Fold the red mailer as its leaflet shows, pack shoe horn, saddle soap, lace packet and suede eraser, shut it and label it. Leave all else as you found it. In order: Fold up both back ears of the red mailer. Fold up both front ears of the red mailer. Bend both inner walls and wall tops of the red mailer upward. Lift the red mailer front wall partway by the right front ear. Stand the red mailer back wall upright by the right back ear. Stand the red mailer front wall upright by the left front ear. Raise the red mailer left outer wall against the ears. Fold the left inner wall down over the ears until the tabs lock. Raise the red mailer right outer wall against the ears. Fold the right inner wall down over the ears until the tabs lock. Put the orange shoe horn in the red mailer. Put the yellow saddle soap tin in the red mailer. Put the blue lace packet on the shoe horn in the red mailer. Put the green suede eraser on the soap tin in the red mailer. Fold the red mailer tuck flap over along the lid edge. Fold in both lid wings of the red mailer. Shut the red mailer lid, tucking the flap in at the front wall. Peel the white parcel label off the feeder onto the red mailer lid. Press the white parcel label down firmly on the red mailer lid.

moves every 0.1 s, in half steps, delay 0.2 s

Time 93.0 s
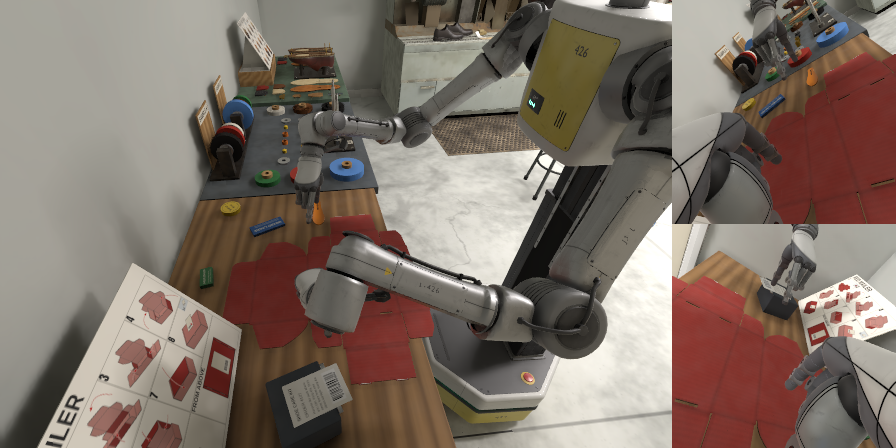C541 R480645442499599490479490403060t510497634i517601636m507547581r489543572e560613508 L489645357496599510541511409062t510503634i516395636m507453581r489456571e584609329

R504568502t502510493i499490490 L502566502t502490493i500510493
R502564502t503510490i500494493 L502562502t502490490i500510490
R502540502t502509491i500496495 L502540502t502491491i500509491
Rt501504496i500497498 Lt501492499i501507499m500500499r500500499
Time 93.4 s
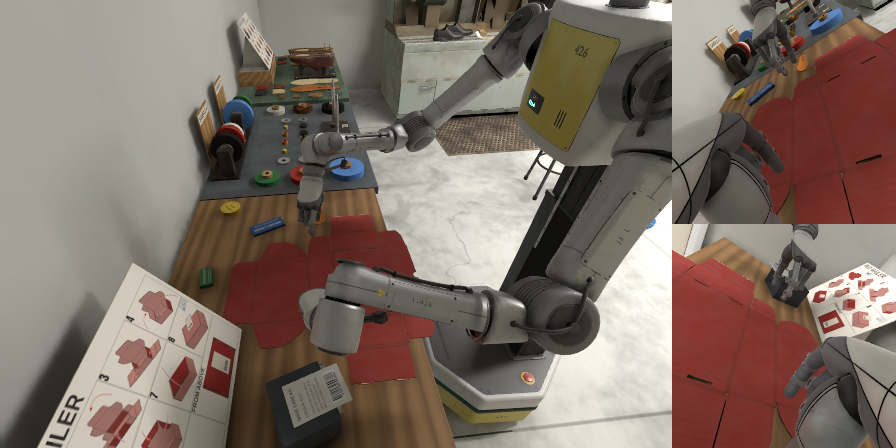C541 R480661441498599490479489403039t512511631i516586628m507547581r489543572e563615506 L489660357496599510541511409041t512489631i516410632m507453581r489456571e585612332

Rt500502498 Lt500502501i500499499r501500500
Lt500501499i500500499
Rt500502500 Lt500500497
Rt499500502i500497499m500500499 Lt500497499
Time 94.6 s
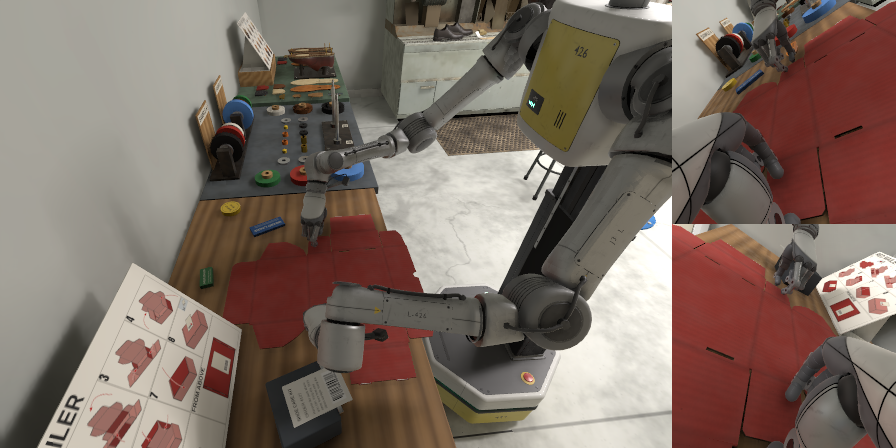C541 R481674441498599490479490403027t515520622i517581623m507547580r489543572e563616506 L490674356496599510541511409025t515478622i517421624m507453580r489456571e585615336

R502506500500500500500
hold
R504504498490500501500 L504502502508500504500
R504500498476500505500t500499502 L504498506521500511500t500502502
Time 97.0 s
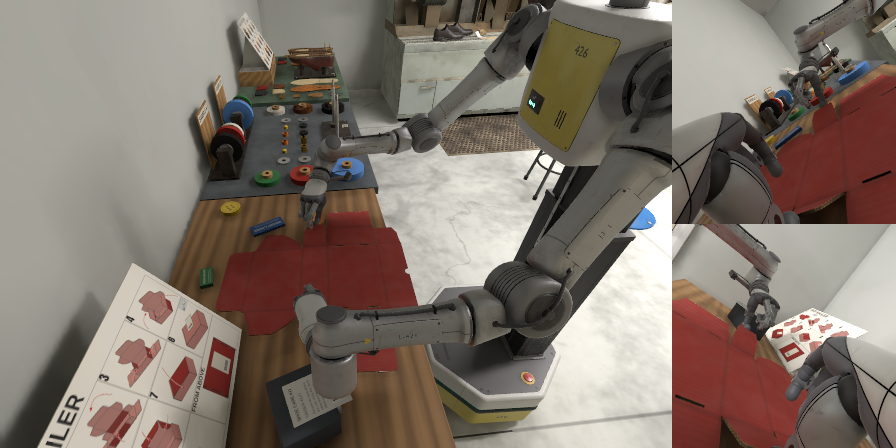C541 R478661444486586451477449417030t514518622i517581623m507547580r489543572e571620514 L482661367482586548531551420021t516473620i517419624m507453580r489456571e579612339

R498528538512500497500t500502501 L504526460488500495500t499504501
R498520546524500493500t500498501 L502516454476500491500t499505502
R498512536530500494500t499496502 L502512468471500488500t499506501
R499522516526500495500t499492501 L501522488474500491500t499507501
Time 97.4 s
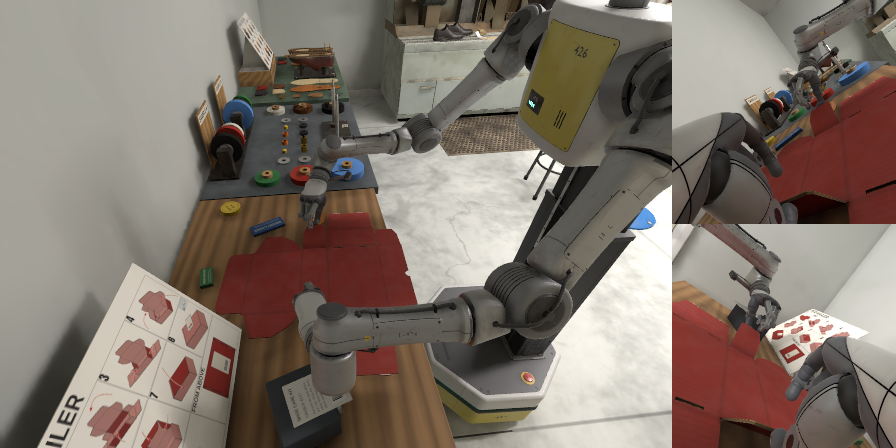C541 R478662444488588453477452415018t517530620i517581623m507547580r489543572e570620514 L482662366483587545531549418017t516470621i517419624m507453580r489456571e579612339

R498536502520500495500t499493501 L500536502478500493500t499506501
R498540494518500495500 L498540508480500493500
R498530496516500497500t500497500 L498530506486500495500t500502500
R502514498 L500512504
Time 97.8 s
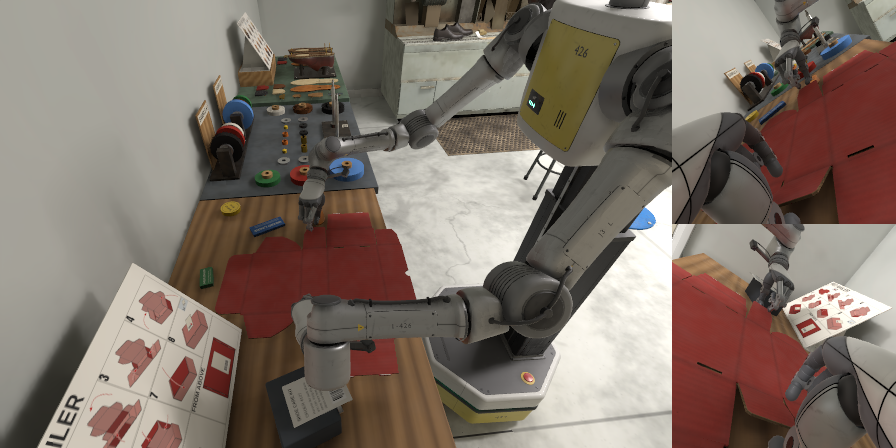C541 R477668449492595470476469408025t515523622i517581623m507547580r489543572e567617515 L482668361489595529534531411025t515477622i517419624m507453580r489456571e576610338

R504502500t500499500
hold
hold
hold
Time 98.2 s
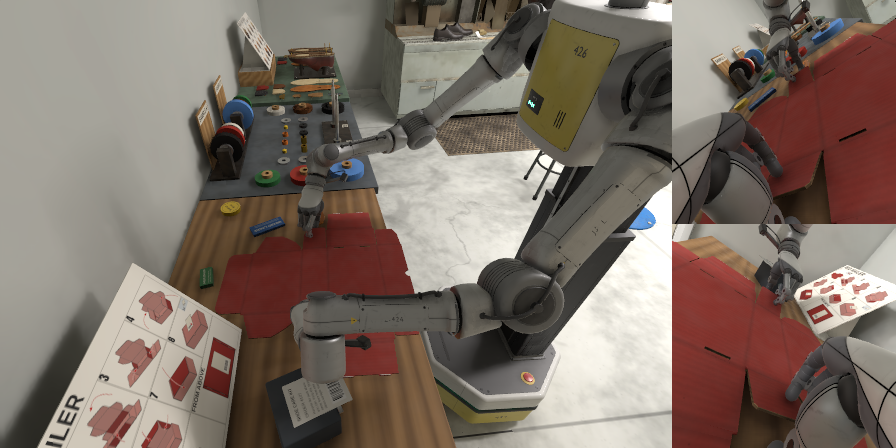C541 R477672449494597477475476406027t515521622i517581623m507547580r489543572e565616513 L482672361491597523534525409027t515479622i517419624m507453580r489456571e575610340

R503500488500500500500t500499501 L501498512498500500500
R503500474502500498500 L501498522496498498500
R504500466504500498500 L501500526494500498500
R504496468506500500500 L499496524492500498500
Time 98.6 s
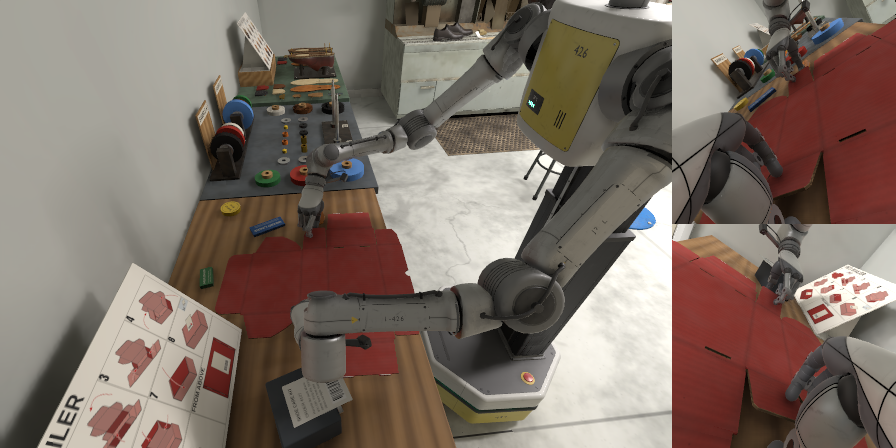C541 R477672448494597478475477406027t515520622i517581623m507547580r489543572e565616512 L482672362491597523535524409027t515479622i517419624m507453580r489456571e575610340

R504480470514500497500 L499478526486500495500
R504462470520502495500 L501462528480498493500
R502452462514506497500 L500454540484494495500
R502456452506512498500t500501499 L497458550494488498500
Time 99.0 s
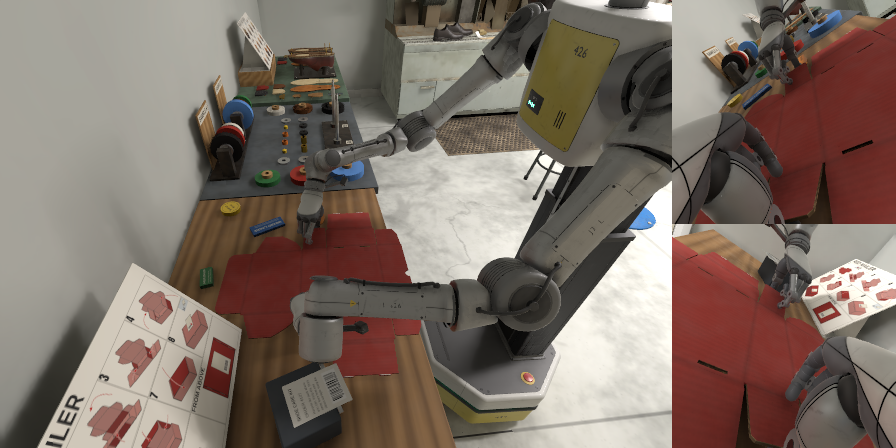C541 R477672441496599483475483405028t515520623i517581623m507547580r489543572e563615508 L481671367494598516535517408027t515479622i517419624m507453580r489456571e576611342

R500470452502522500500e497500478 L493470552500480500500
R498486456500528502500e501502486 L494486546500472500500
R498498466500532502500e505504490 L494496538500468500500
R497502472498534500500e507506488 L492502532500466502500
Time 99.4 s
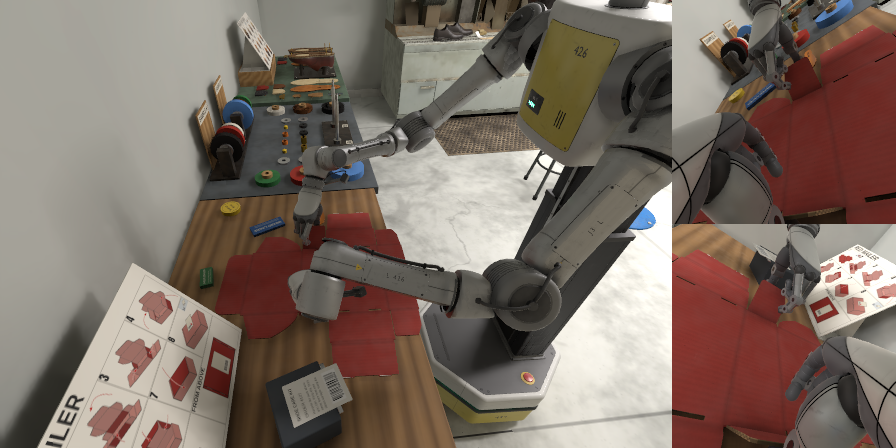C541 R477664432497600491466490406028t515519622i517581623m507547580r489543572e561614503 L480664375496599509544510411028t515480622i517419624m507453580r489456571e578614344

R497506476498536500500t501502500e507506486 L493508528500464502500
R497510478500536502500e509508482 L493512524500464502500
R497518478500534502500 L495518522500466500500t500498500
R499528478500534500500t501506500 L495522524500466500500
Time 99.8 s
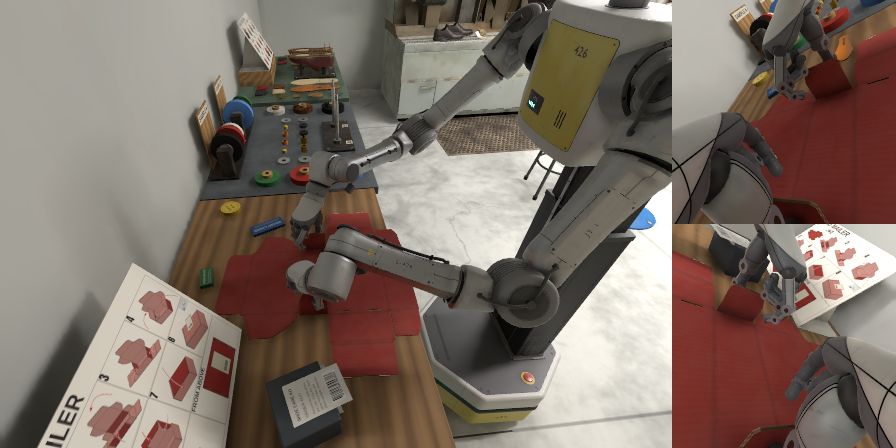C541 R476664426495600491444490418029t514519622i517581623m507547580r489543572e563616502 L478664382494599508564510424028t515481622i517419624m507453580r489456571e582620349

R499538482500536500500t501507500 L495528520500464502500t500498500
R499534484500534502500t501504500 L495532518500466502500t500498500
R503530488500522502500 L499530514500480502500
hold
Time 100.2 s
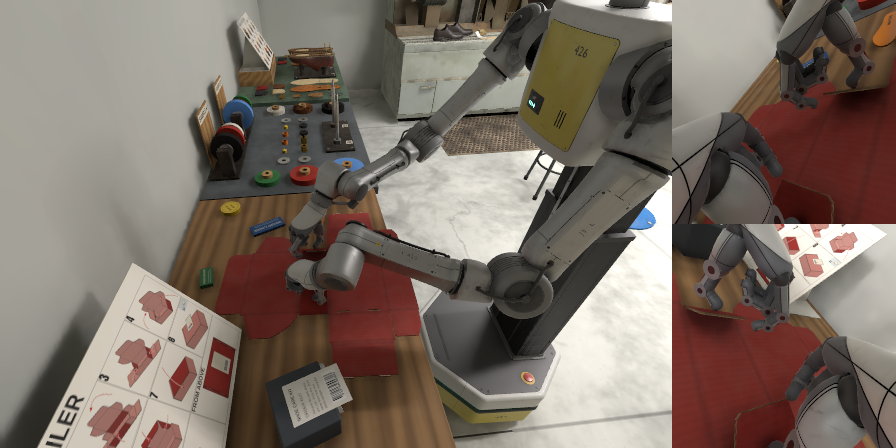C541 R474668421493600493426491434027t515521622i517581623m507547580r489543572e567619494 L477668386492599506581510443027t515480622i517419624m507453580r489456571e586625358

R501476514500494502500e478486539 L505476490498506500500
R500438530500486502500t500499501e453468588 L505440474498514500500
R502418548500478500500e449458602 L506416458500522500500
R509418557498472498500t500498500 L513416451500528500500t500501500
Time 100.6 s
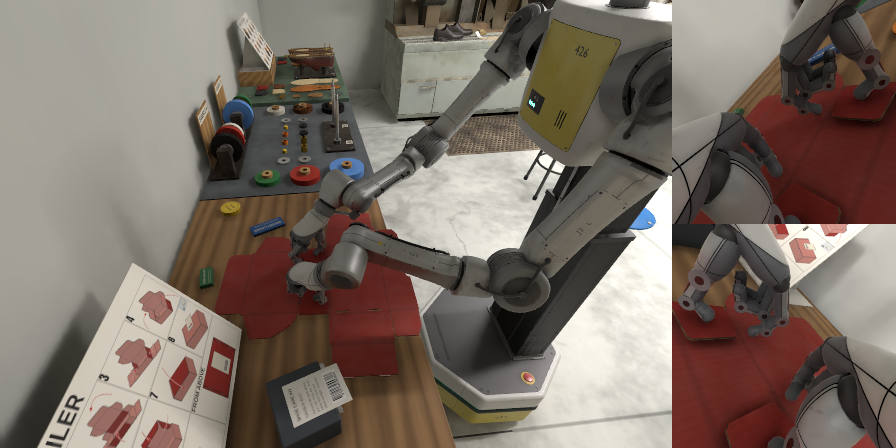C541 R475670420492599494421490440024t515524622i517581623m507547580r489543572e568620492 L477670387491599506585511449026t515478622i517419624m507453580r489456571e588627361

R525430557498466498500t500498500 L531430447500532500500
R545448554500466498500 L552448453500534500500
R572472546500470498500 L578472464500530498500
R594492539500474498500 L597492475500526498500e558510457
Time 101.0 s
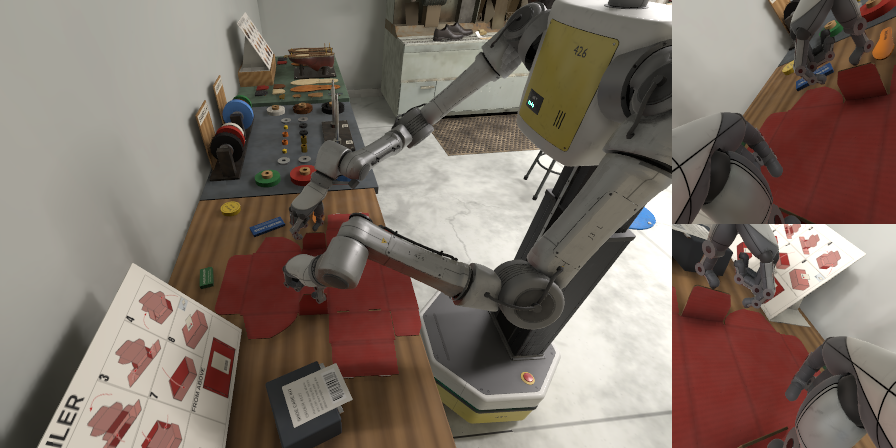C541 R476655430492599492433489426026t515522622i517581623m507547580r489543572e561613512 L479655377492599507574511434026t515479622i517419624m507453580r489456571e586621347

R604504535500476498500 L605502481502524498500
R604504533500478498500 L605504481502522498500
R601506531500478498500 L603506481500522498500
R601506531500478498500 L605506481500522498500
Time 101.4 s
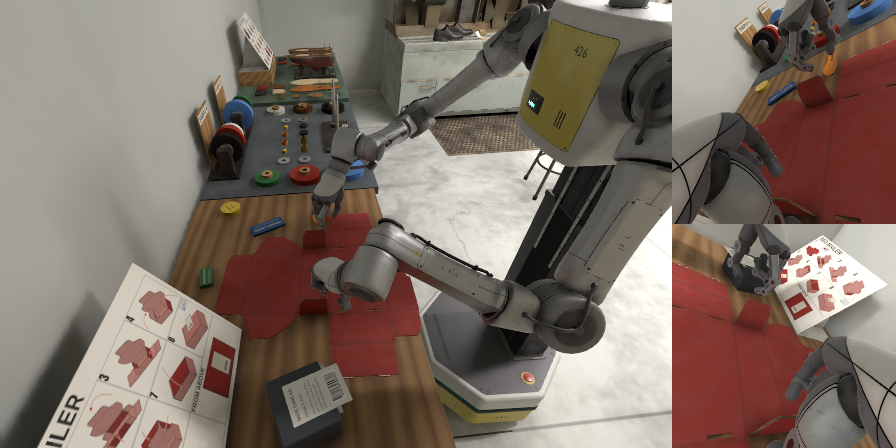C541 R494652438494599491448489415027t515521622i517581623m507547580r489543572e568614528 L497652372493599508560511421026t515479622i517419624m507453580r489456571e598623337

R602506533500478498500 L605506481500522498500e576502468
R602508533500478498500 L605508483502522498500e576500472
R599516531500478498500 L601514485502522498500e573498474
R589528527500480498500 L591528487500520498500e569496480
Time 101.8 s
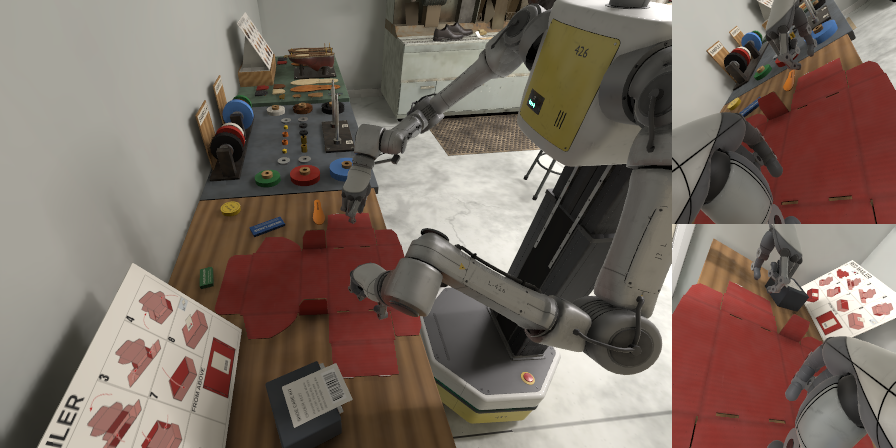C541 R514653444495599490461489408027t515521622i517581623m507547580r489543572e578615541 L518653368494599509548510413026t515479622i517419624m507453580r489456571e615624329

R559550519500486498500 L561550489e548502494
R528566509 L530566494500506498500e526508509
R508550504 L510550499
hold
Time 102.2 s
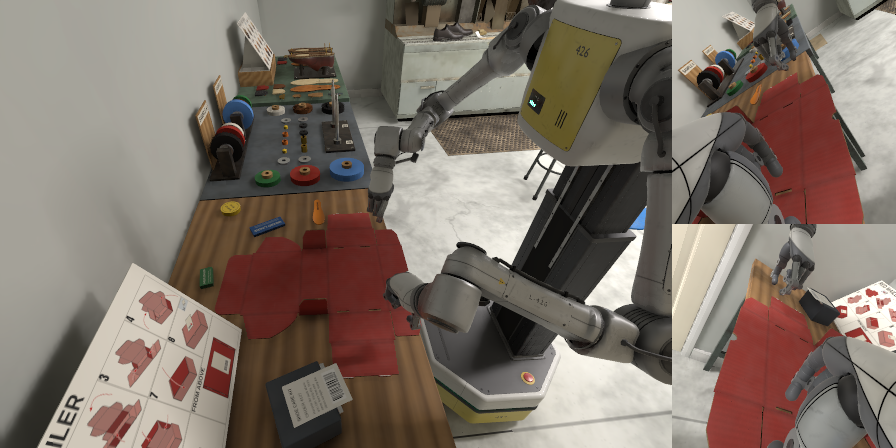C541 R532659449496599490473489404027t515521622i517581623m507547580r489543572e588616550 L536659365495599509537511408026t515479622i517419624m507453580r489456571e629624325

hold
hold
hold
hold
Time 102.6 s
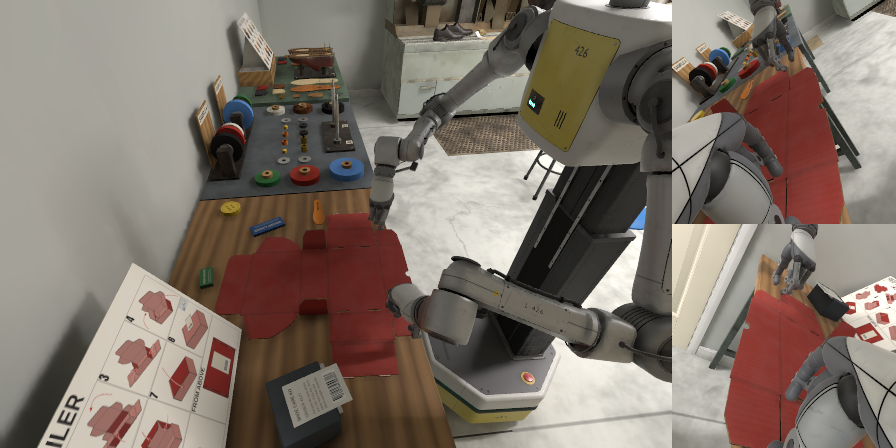C541 R532665450497599490474490404027t515521622i517581623m507547580r489543572e590617549 L537665364496599510536510407026t515479622i517419624m507453580r489456571e631625327

R502500500 L500500500
R502500498
hold
hold
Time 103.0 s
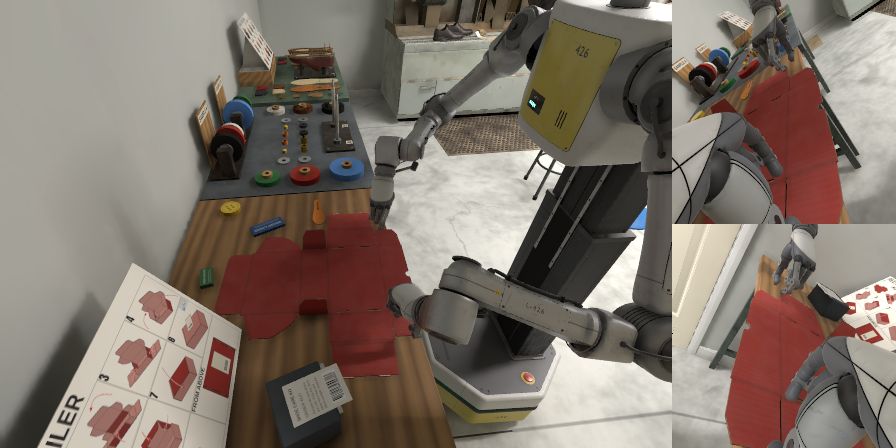C541 R532665450497599490474490404027t515521622i517581623m507547580r489543572e590617549 L537665364496599510536510407026t515479622i517419624m507453580r489456571e631625327

L502498500
hold
hold
hold
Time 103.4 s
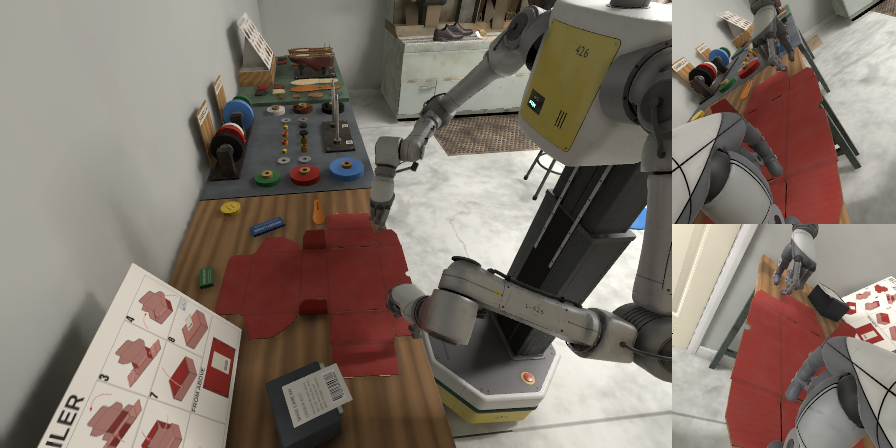C541 R533665449497599490474490404027t515521622i517581623m507547580r489543572e590617549 L537665364496599510536510407026t515479622i517419624m507453580r489456571e631625327

hold
hold
hold
hold
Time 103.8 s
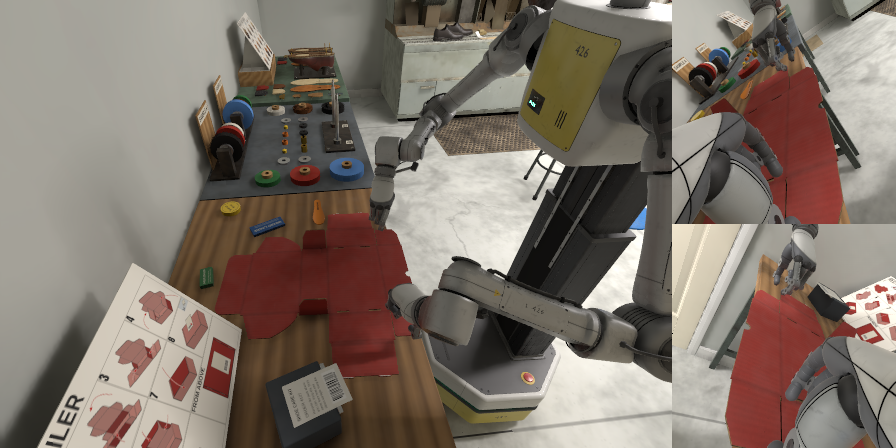C541 R532665449497599490474490404027t515521622i517581623m507547580r489543572e590617549 L537665364496599510536510407026t515479622i517419624m507453580r489456571e631625327

hold
hold
hold
hold
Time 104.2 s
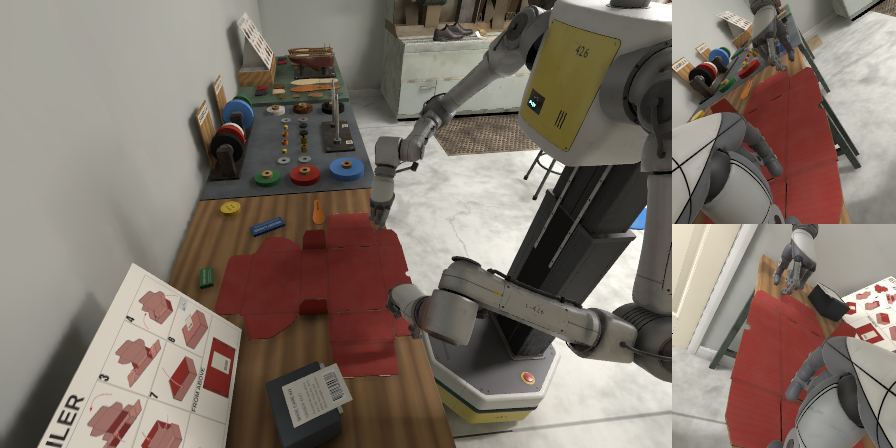C541 R532665449497599490474490404027t515521622i517581623m507547580r489543572e590617549 L537665364496599510536510407026t515479622i517419624m507453580r489456571e631625327

hold
hold
R504522502492500502500 L502522498508500502500
R504542502486500503500 L504542496514500507500
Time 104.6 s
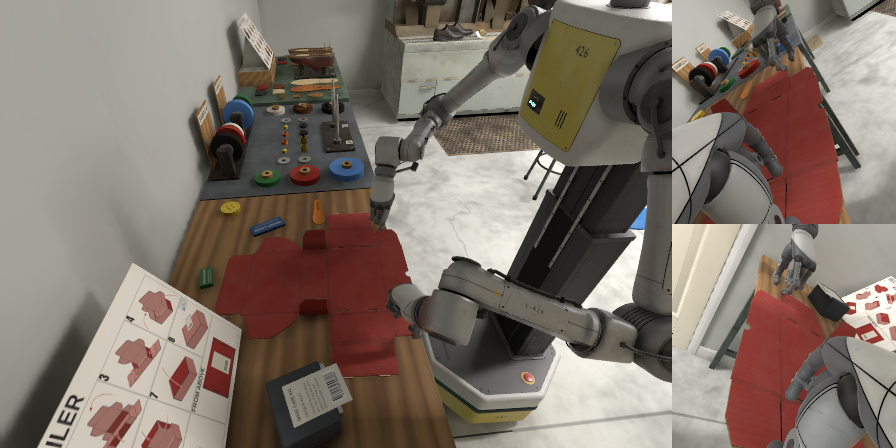C541 R532665449497599490474490404027t515521622i517581623m507547580r489543572e590617549 L537665364496599510536510407026t515479622i517419624m507453580r489456571e631625327

R504544504484500505500 L504544496516500507500
R504530502486500505500 L502528498514500507500
R504516498490500503500 L502514504510500505500
R504504492492500502500 L501504510506500502500
